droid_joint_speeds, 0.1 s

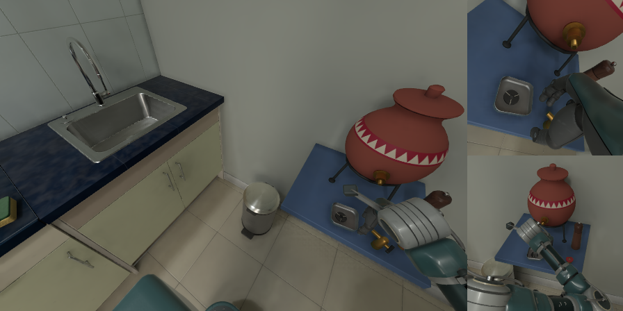R joints 40 42 -47 120 26 -94 62, 520 -138 88, 0 1 -100, 98 -19 0, 44, tips 15 17 125, 24 76 126, 6 76 126, -10 40 66, -21 39 59. Torso joints 594. Base. Camera 119 43 597, 58 40 -71, 57 -82 0

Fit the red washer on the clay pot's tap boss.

[-0.20, 0.55, 0.28, 0.03, 0.27, 0.29, -0.01, 0.54, 0.000, 0.000, 0.000, 0.000, 0.000, 0.000, 0.000, 0.000, 0.000, 0.000, 0.000, 0.000, 0.000, 0.000, 0.000, 0.000, 0.000, 0.000, 0.00]
